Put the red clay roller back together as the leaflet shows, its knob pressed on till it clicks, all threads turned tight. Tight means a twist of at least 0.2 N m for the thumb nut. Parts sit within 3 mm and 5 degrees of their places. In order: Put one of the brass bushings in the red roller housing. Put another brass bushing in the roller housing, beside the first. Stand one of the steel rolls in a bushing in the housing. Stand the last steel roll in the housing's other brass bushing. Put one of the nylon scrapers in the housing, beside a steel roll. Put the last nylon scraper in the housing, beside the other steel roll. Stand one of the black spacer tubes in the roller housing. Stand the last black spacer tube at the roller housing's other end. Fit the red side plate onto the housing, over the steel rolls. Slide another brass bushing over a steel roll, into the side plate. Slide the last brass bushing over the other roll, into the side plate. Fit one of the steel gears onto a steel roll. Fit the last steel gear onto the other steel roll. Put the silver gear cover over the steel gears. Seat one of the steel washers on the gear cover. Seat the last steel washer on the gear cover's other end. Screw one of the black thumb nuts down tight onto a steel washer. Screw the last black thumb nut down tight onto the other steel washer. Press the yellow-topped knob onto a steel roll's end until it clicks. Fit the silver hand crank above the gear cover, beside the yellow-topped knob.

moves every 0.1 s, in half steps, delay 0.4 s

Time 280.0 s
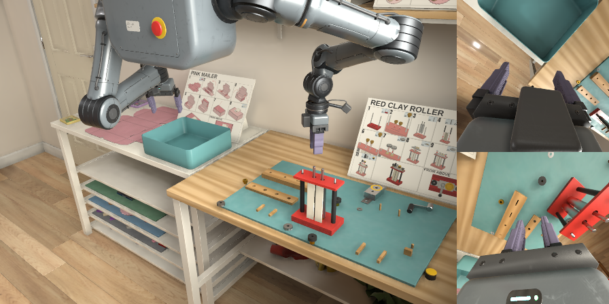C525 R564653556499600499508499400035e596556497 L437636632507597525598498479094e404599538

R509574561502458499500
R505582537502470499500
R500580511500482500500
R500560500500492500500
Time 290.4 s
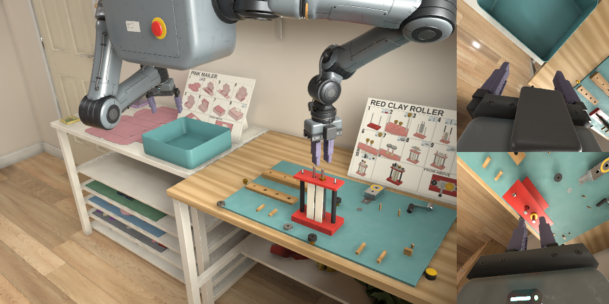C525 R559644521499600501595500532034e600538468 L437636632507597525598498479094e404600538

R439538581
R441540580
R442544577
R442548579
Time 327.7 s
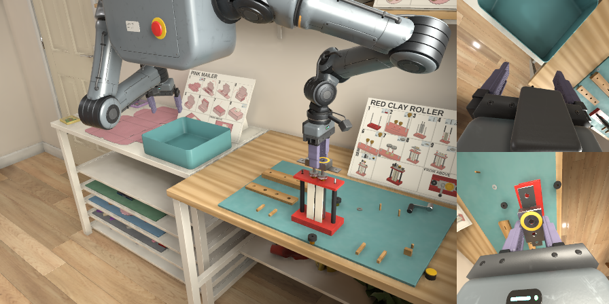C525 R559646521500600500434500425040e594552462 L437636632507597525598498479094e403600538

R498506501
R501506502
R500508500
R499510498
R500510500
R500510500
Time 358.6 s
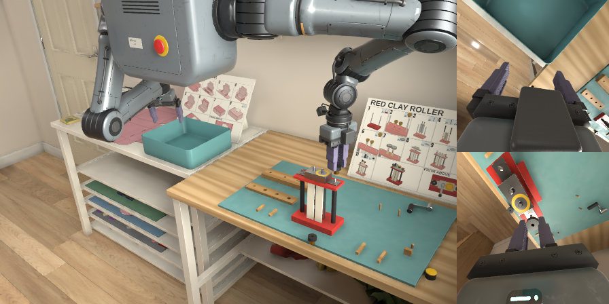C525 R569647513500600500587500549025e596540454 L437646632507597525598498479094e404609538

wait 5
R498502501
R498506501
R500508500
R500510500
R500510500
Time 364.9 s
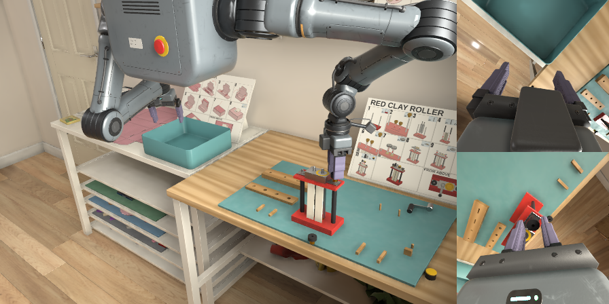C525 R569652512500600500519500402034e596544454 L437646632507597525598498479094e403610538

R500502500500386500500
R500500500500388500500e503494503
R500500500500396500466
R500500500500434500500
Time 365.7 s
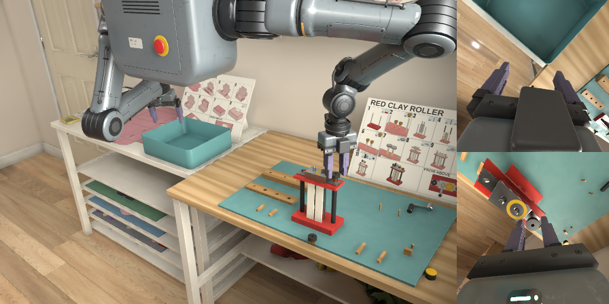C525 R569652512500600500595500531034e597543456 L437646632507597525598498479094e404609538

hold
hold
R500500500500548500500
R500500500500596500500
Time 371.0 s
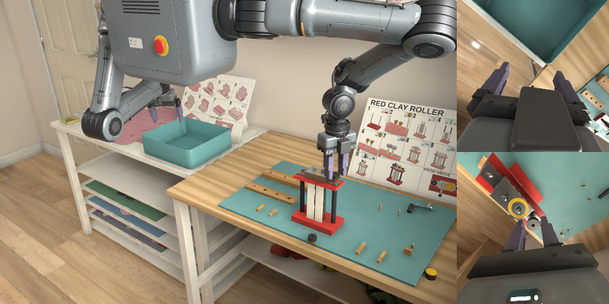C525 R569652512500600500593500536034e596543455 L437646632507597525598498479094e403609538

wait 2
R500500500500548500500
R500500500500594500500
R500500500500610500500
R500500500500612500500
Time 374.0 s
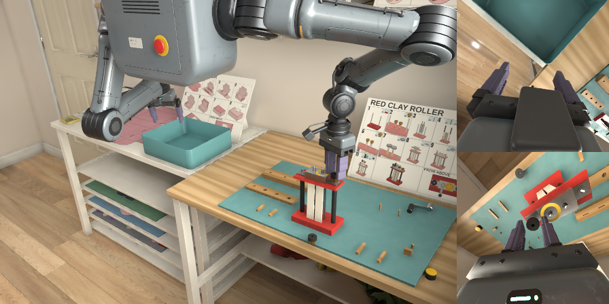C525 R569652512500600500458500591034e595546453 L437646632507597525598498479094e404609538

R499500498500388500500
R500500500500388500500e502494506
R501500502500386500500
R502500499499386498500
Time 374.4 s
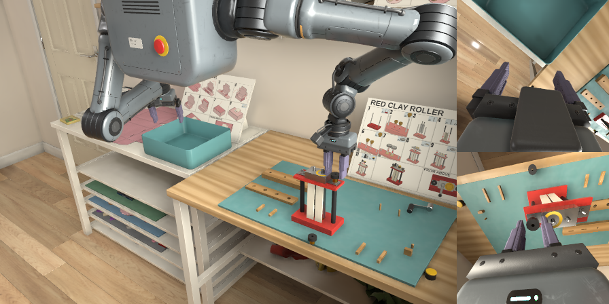C525 R569652512500600500417500556034e596546454 L437646632507597525598498479094e403609538

R499502498499386498500
R500500500500388500500
R500500500500388500500e502494504
R500500500500386500500
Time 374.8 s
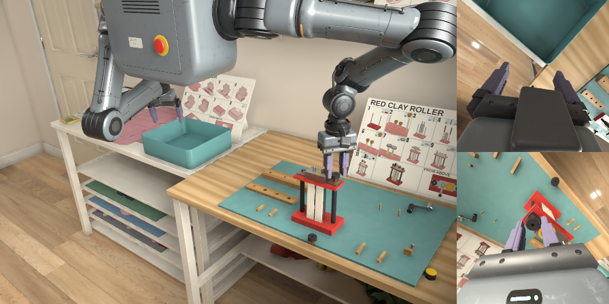C525 R569652512500600500403500474034e596545454 L437646632507597525598498479094e404609538

R501500502500388500500
R500500500500388500500
R500500500500386500500
R500500500500388500500e502494506
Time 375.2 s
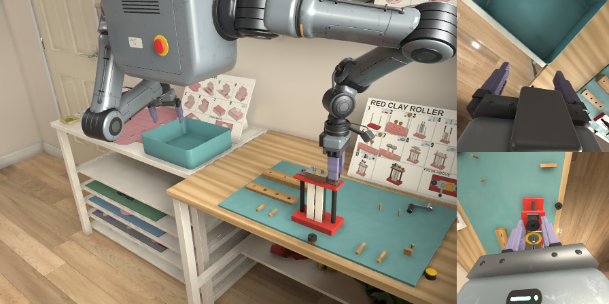C525 R569652512500600500457500410034e596544454 L437646632507597525598498479094e404609538

R500500500500388500500
R500500500500386500500
R499502498500386500500
R500500500500388500500e502496504
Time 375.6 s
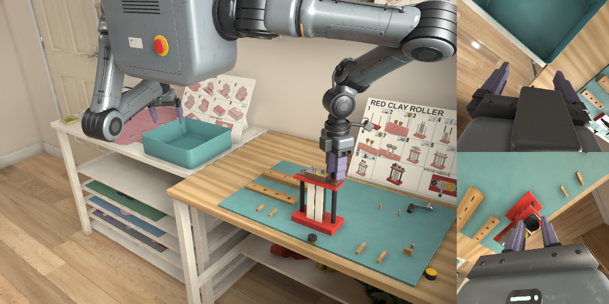C525 R569652512500600500540500408034e596544454 L437646632507597525598498479094e404609538

R500500500500388500500
R500500500500396500466
R500500500500434500500
hold
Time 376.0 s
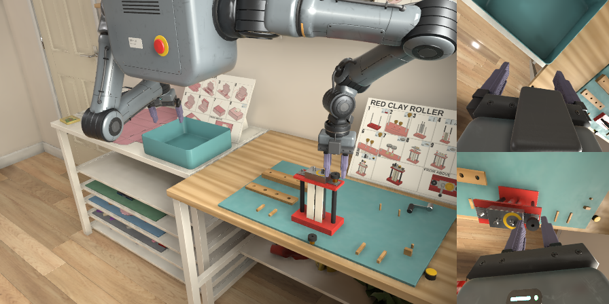C525 R569652512500600500595500470034e596544455 L437646632507597525598498479094e403609538

R500500500
hold
R500500500500500500500
hold
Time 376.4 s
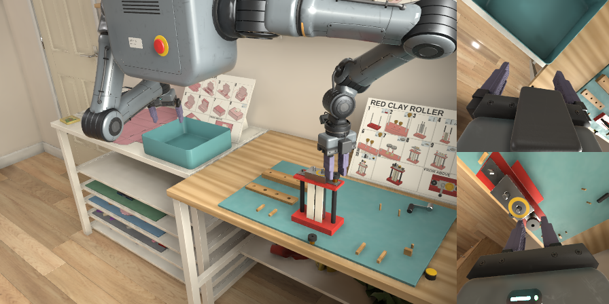C525 R569652512500600500592500539032e596543455 L437646632507597525598498479094e403609538

hold
R500500500500548500500
R500500500500596500500e501498502
R500500500500612500500
R500500500500612500500
R500500500500612500500
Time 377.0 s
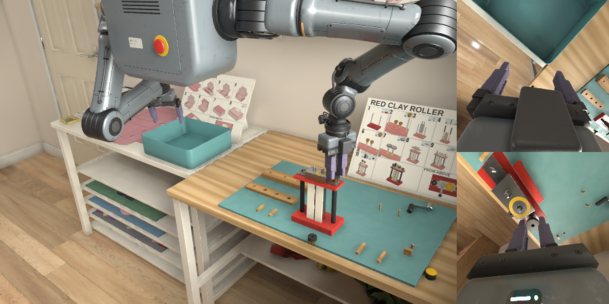C525 R569652512500600500591500540025e596543455 L437646632507597525598498479094e403609538

R500500500500612500500
R500500500500614500500e501500497
R500500500500614500500
R500500500500612500500
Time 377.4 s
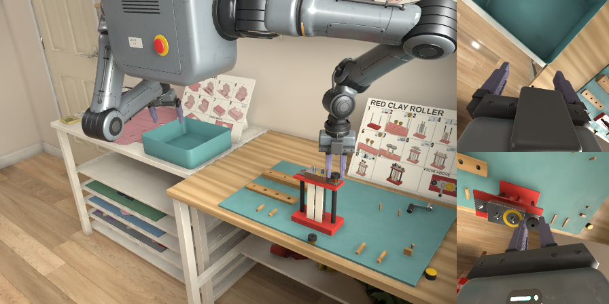C525 R569652512500600500593500464025e596543455 L437646632507597525598498479094e404609538

R500500500500612500500
R502500499500614500500e502496499
R502500499500614500500
R502500499500612500500
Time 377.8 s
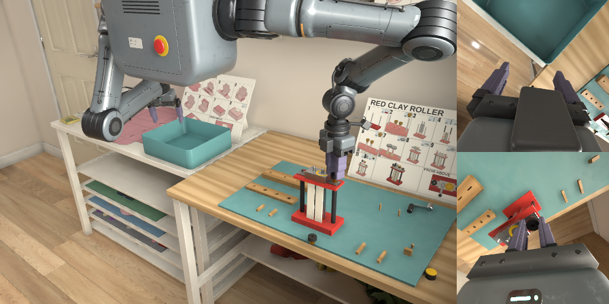C525 R569652512500600500534500406025e596544455 L437646632507597525598498479094e403609538

R502500499500612500500
R502500499500612500500
R502500499500614500500
R500500500500614500500e501500502
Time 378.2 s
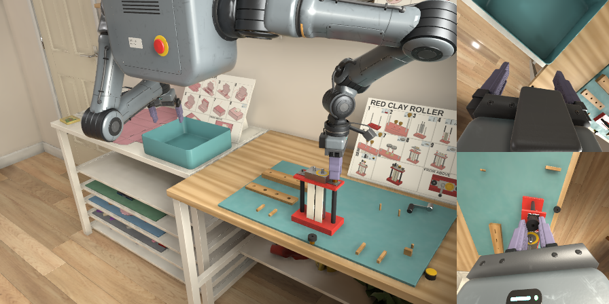C525 R569652512500600500451500413025e596544455 L437646632507597525598498479094e403609538

R499500498500614500500
R499498498500614500500
R499498498500612500510
R500498500500612500508
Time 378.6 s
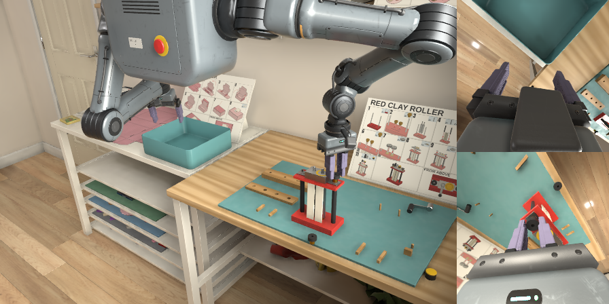C525 R569652512500600500402500479025e595546454 L437646632507597525598498479094e403609538

R500498500500606500500e503496501
R500498500500566500500
R500500500500514500500
R500502500500456500500
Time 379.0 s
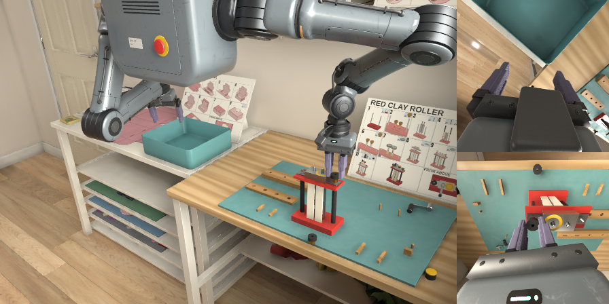C525 R569652512500600500420500560025e595546453 L437646632507597525598498479094e403610538

R500500500500410500500
R500500500498390501500
R500500500498386501500
R500500500500388500500e502494504
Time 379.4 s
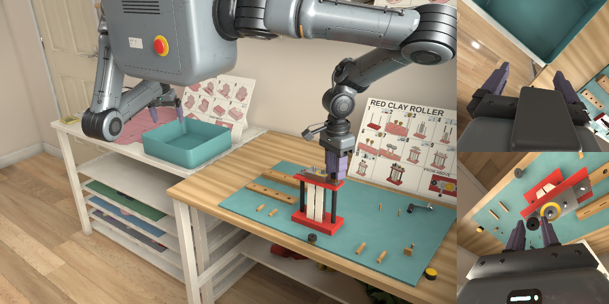C525 R569652512501600500458500591033e595546454 L437646632507597525598498479094e403609538

R500500500500388500500
R500500500500386500500
R500502500500386500500
R500500500500388500500
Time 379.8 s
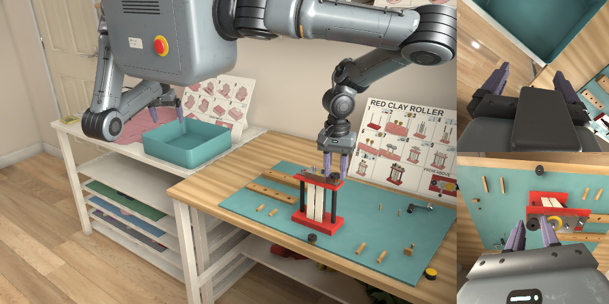C525 R569652512500600500407500537033e595546454 L437646632507597525598498479094e403609538

R500500500500388500500e503494503
R500500500500386500500
R500500500500386500500
R500500500500388500500
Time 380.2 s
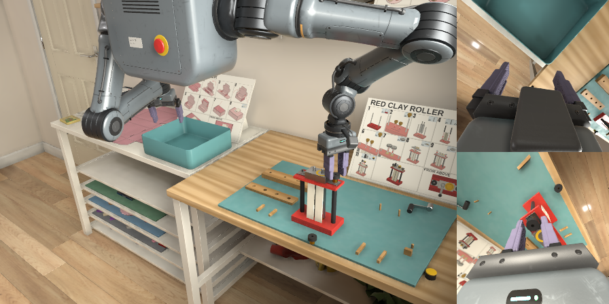C525 R569652512500600500411500454033e596545454 L437646632507597525598498479094e404609538

R500500500500388500500
R500500500500388500500e502494506
R500500500500386500500
R501500502502386499500
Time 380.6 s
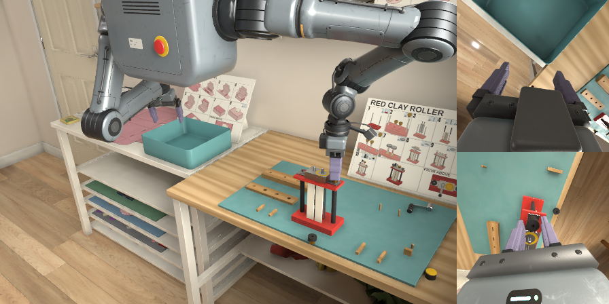C525 R569652512500600500477500403033e596545454 L437646632507597525598498479094e403610538

R500500500500388500500
R500500500500388500500e502494506
R501500502500386500500
R500500500500388500500
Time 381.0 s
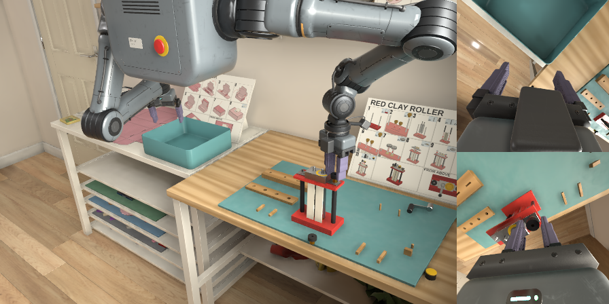C525 R569652512500600500558500419033e596544455 L437646632507597525598498479094e403609538

R499500498500396500466
R499500498500434500500
hold
hold
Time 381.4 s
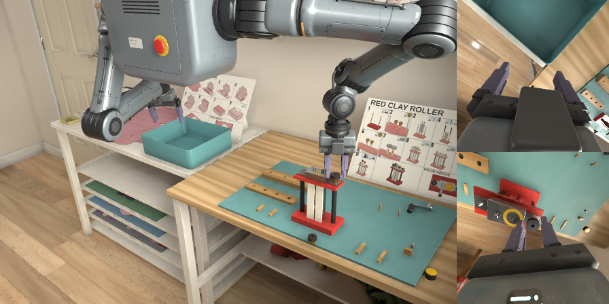C525 R569652512500600500600500491033e597543456 L437646632507597525598498479094e403609538

hold
hold
hold
hold
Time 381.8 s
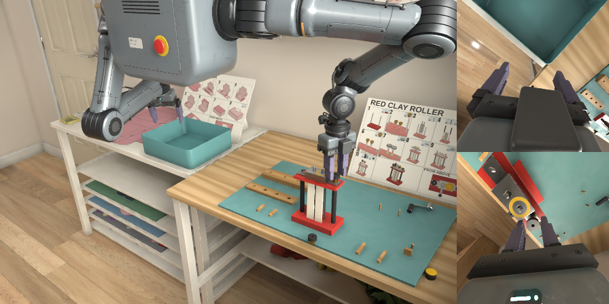C525 R569653512500600500591500540033e597543456 L437646632507597525598498479094e403609538

R500500500500546500500
R500500500500594500500e502498499
R500500500500612500500
R500500500500614500500
R500500500500614500500
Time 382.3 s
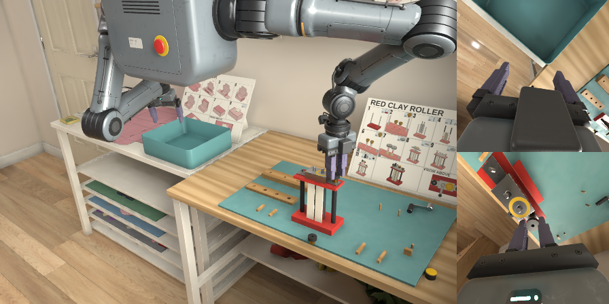C525 R569653512500600500593500536025e597543456 L437646632507597525598498479094e403609538

R500500500500612500500
R500500500500612500500e500500500
R500500500500612500500
R500500500500614500500
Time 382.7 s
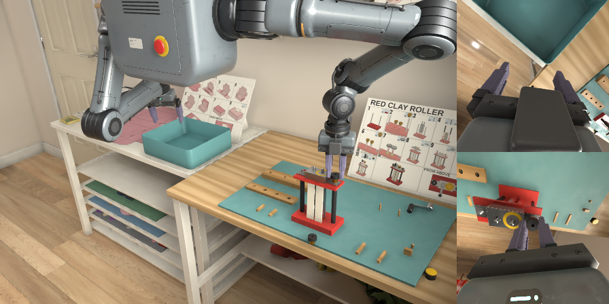C525 R569653512500600500589500454025e596544455 L437646632507597525598498479094e403610538

R500500500500614500500
R500500500500612500500e500500500
R502500499500612500500
R502500499500614500500
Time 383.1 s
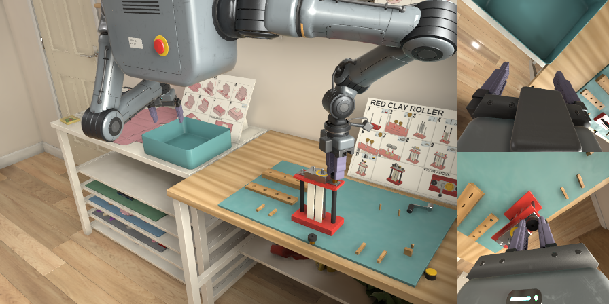C525 R569653512500600500524500403025e596544455 L437646632507597525598498479094e403609538

R500500500500614500500
R500500500500612500500e501500502
R500500500500612500500
R500500500500612500500
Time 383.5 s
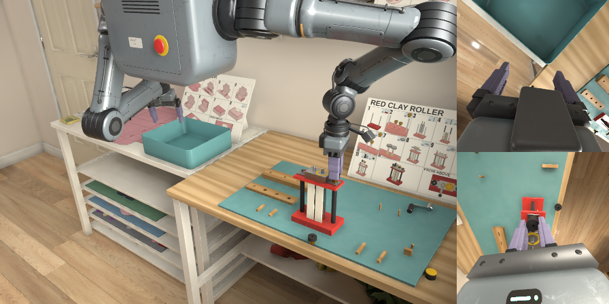C525 R569653512500600500442500418024e596545454 L437646632507597525598498479094e404609538

R500500500500614500500
R500500500500614500500
R500500500500612500510e501498502
R500500500500612500500
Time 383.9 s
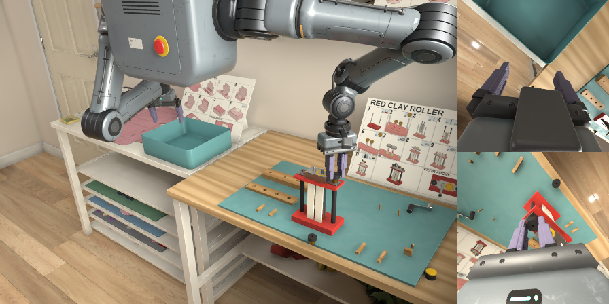C525 R569653512500600500401500490024e596545454 L437646632507597525598498479094e403610538

R500500500500606500500
R500498500500566500500
R500498500500514500500
R500500500500456500500
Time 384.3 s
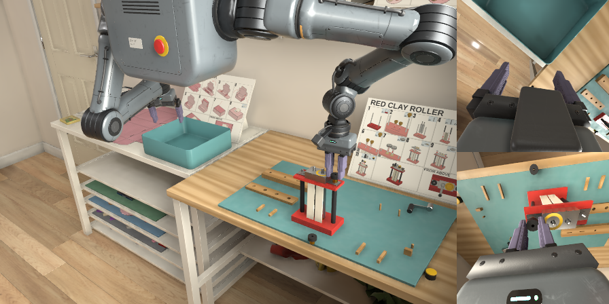C525 R569653512500600500427500568024e595546454 L437646632507597525598498479094e403610538

R500502500500410500500
R500500500500390500500e502494506
R500500500500388500500
R500500500500388500500
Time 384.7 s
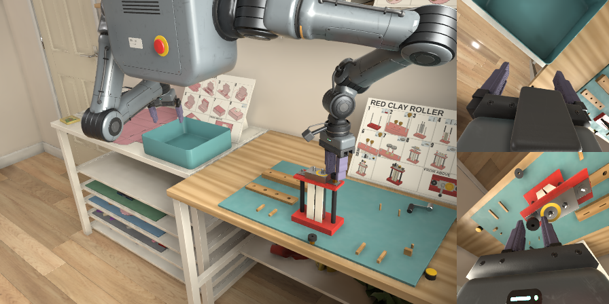C525 R569652512500600500453500588034e595546453 L437646632507597525598498479094e403609538

R500500500500388500500
R500500500500386500500
R500500500499386498500e502498506
R500500500499386498500
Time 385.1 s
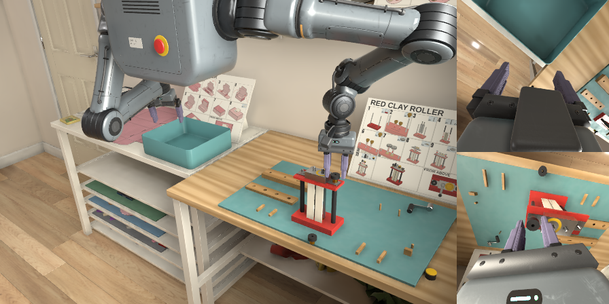C525 R569653512500600500404500527034e596545454 L437646632507597525598498479094e403609538

R501500502500388500500
R500500500500388500500e502494504
R500500500500386500500
R500500500500388500500
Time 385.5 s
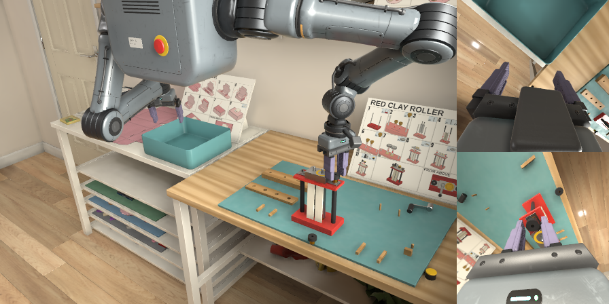C525 R569653512501600500417501445034e596545454 L437646632507597525598498479094e403609538

R499500498500388500500
R500500500500386500500
R501500502500386500500e503494503
R500500500500388500500
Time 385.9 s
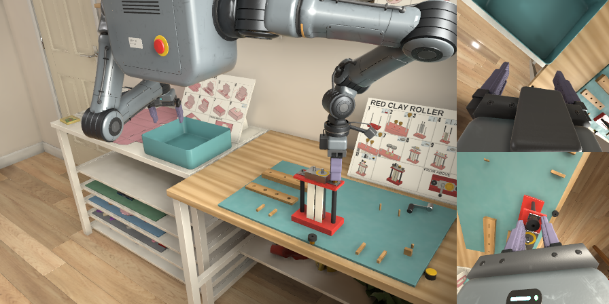C525 R569653512500600500487500401034e596544455 L437646632507597525598498479094e403609538

R500500500500388500500
R500502500500388500500
R500500500500386500500e502494506
R500500500500386500500
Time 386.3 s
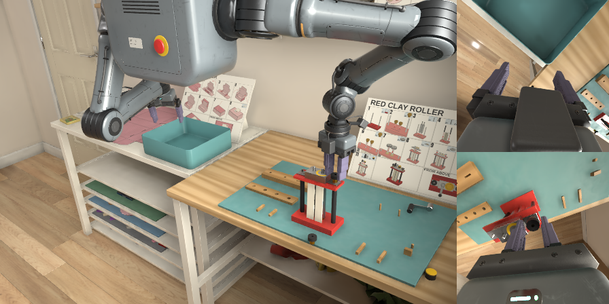C525 R569653512500600500567500426034e596544455 L437646632507597525598498479094e403609538

R500500500500396500466
R500500500500436500500
R500500500500478500500
hold
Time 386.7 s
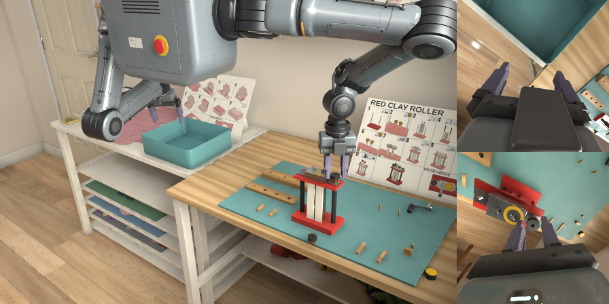C525 R569653512500600500600500502034e596543455 L437646632507597525598498479094e404609538

R500500500500500500500
hold
hold
hold
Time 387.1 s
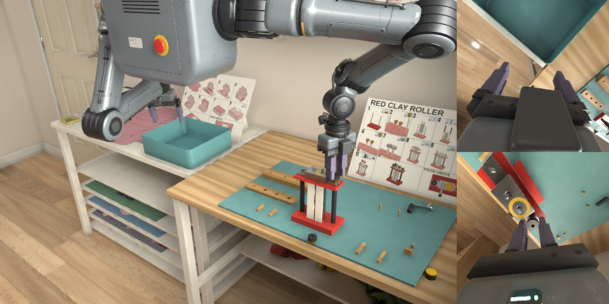C525 R569653512500600500592500540026e597543456 L437646632507597525598498479094e404609538

R500500500500546500500
R500500500500590500500
R500500500500606500500e502498499
R500500500500608500500
R500500500500608500500
R500500500500608500500
R500500500500606500500
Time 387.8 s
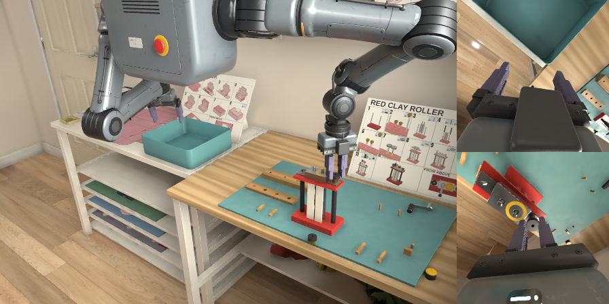C525 R569653512500600500600500508026e596544455 L437646632507597525598498479094e404609538

R500500500500606500500e500500500
R500500500500608500500
R500500500500604500500
R500500500500588500500
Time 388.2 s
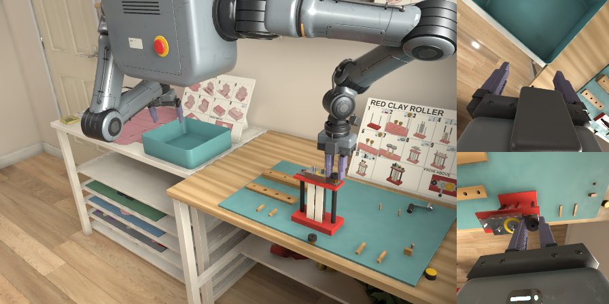C525 R569653512500600500574500432026e596544455 L437646632507597525598498479094e403610538

R500500500500572500500
R500500500500564500500
R500500500500562500500e503496501
R500500500500562500500
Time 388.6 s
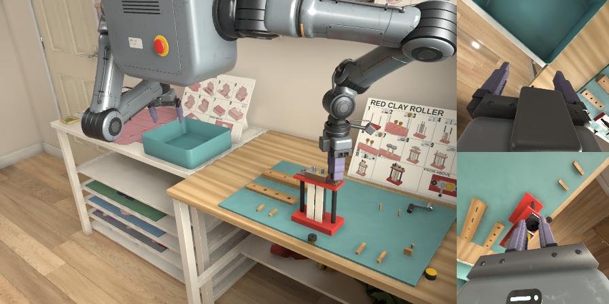C525 R569653512500600500503500400026e596545455 L437646632507597525598498479094e403609538

R500500500500562500500
R500500500500564500500
R500500500500564500500
R500500500500562500500
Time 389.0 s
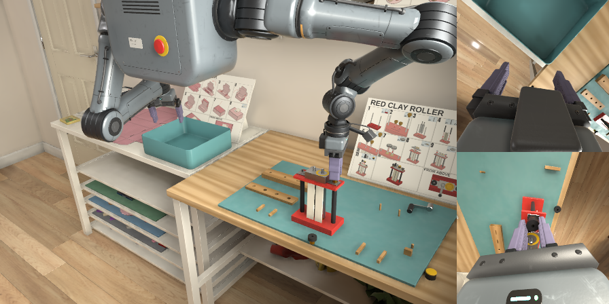C525 R569653512500600500453500412026e596545455 L437646632507597525598498479094e403609538

R500500500500562500500
R500500500500564500500
R500500500500564500500
R500500500500564500500e502496504
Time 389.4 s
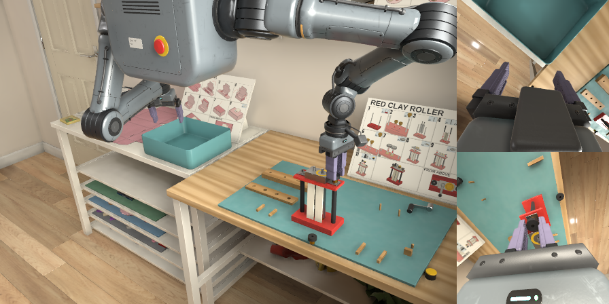C525 R569653512500600500418500443026e596545454 L437646632507597525598498479094e403610538

R500500500500558500500
R500500500500536500500
hold
R500500500
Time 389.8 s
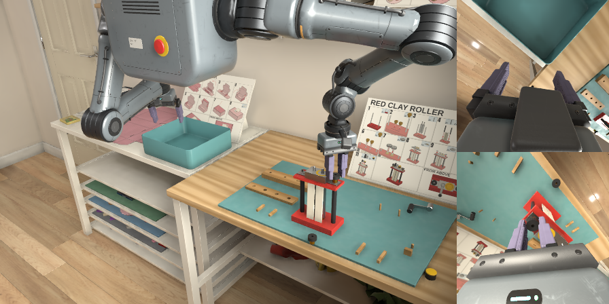C525 R569653512500600500401500486026e595546454 L437646632507597525598498479094e403610538

hold
R500500500500506500500
R500500500500524500500
R500500500500542500500
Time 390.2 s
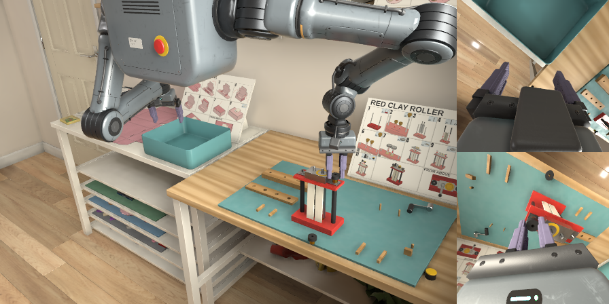C525 R569653512500600500401500513024e596545454 L437646632507597525598498479094e403609538

R500500500500550500500
R500500500500550500500
R500500500500532500500
hold
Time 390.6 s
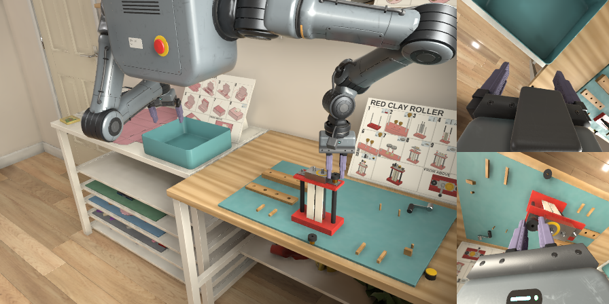C525 R569653512500600500403500525024e596546454 L437646632507597525598498479094e403609538

hold
R500500500500502500510
R500500500500502500508
hold
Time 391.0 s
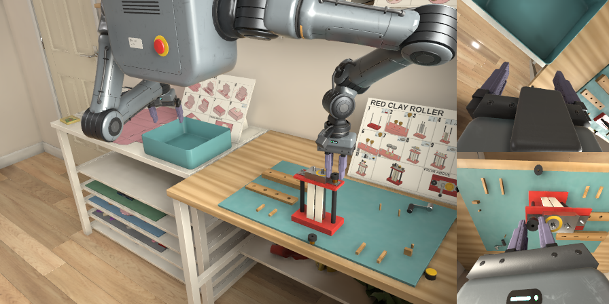C525 R569653512500600500413500550026e595546454 L437646632507597525598498479094e403609538

hold
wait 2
R500498500
R500484500500498500500
R501470497500490500500
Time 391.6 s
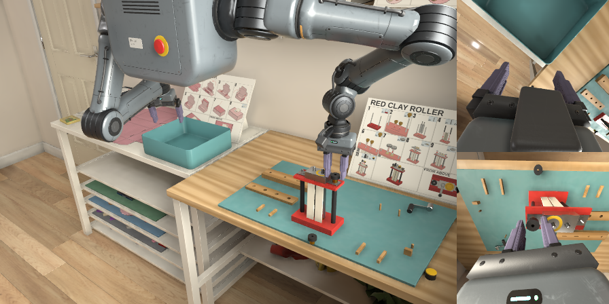C525 R569653512500600500414500550033e595546454 L437646632507597525598498479094e403609538

R503460492500476500500
R503464481500460500509
R505492461500450500500
R509524444500444500500
R508550433500442500500
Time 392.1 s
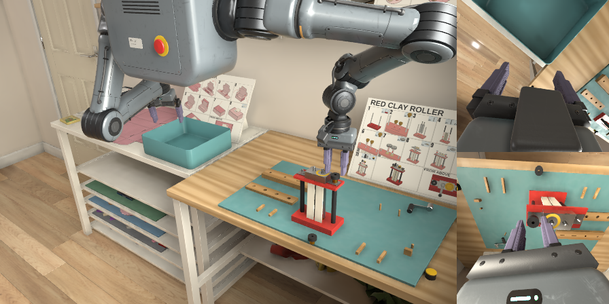C525 R569648512500600500411500545033e595545453 L437646632507597525598498479094e403609538

R502564434500442500500
R491568447500442500500
R478566464500442500500
R464562483502442499500
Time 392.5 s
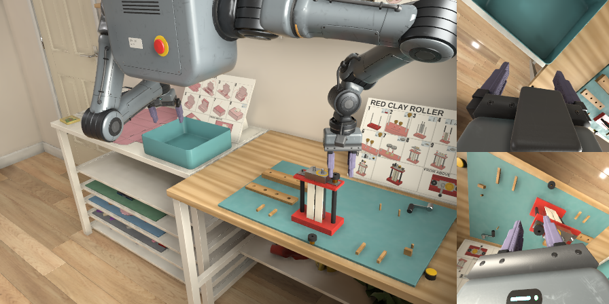C525 R570649502500600500400500508042e591542443 L437646632507597525598498479094e403610538

R453560496502444499500e519532540
R443560509500444500500e524546555
R441558519500442500500e517558556
R442560516500444500500
